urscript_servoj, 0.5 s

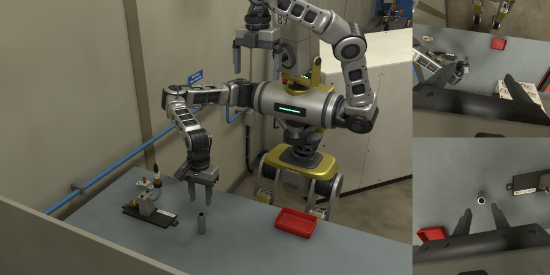R joints 100 29 -101 87 -81 85 47, 493 -120 134, 1 0 -100, 16 -99 0, 44. L joints 155 -4 -115 48 157 -115 53, 341 -15 517, 0 0 -100, 0 100 0, 110. Torso joints 417. Base. Camera 1211 432 821, -72 -52 -46, -57 82 -4
servoj([1.7485, 0.5045, -1.7568, 1.5105, -1.4127, 1.4753, 0.8256]) # right
rq_move(153) # right
servoj([2.7077, -0.0782, -2.0122, 0.8318, 2.7439, -2.0120, 0.9214]) # left
rq_move(0) # left
set_torso([0.417])
set_base([0.000, 0.000, 0.0000])

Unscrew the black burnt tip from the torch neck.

servoj([1.9021, 0.5747, -1.7170, 1.4444, -1.3001, 1.6372, 1.2547]) # right
servoj([2.7076, -0.0788, -2.0122, 0.8305, 2.7438, -2.0130, 0.9209]) # left
